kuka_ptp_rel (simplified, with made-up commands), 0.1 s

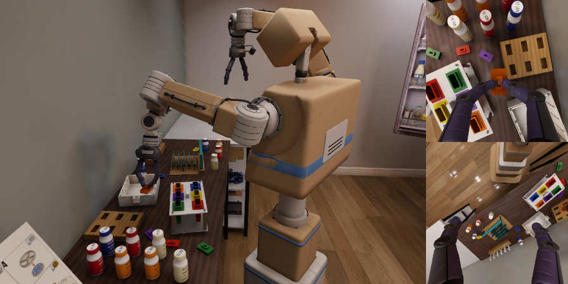R joints 159 -10 -146 67 -67 85 58, 380 -136 513, 2 0 -100, 0 100 0, 126, tips 0 -74 146, 0 74 147. L joints 108 19 -132 77 -77 21 -12, 429 343 171, -13 27 -96, 89 45 1, 9, tips 0 17 146, 0 -9 146. Torso joints 608. Base. Camera -380 870 683, 63 -70 -35, -75 -67 -1

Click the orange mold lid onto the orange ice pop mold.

R: PTP_REL {A1 -0.02, A2 0.04, A3 0.12, A4 0.05, A5 -0.07, A6 -0.10, A7 0.03}
L: PTP_REL {A1 -1.05, A2 -3.74, A3 0.75, A4 -2.83, A5 -0.76, A6 2.12, A7 3.95}
L: GRIP(0.0)
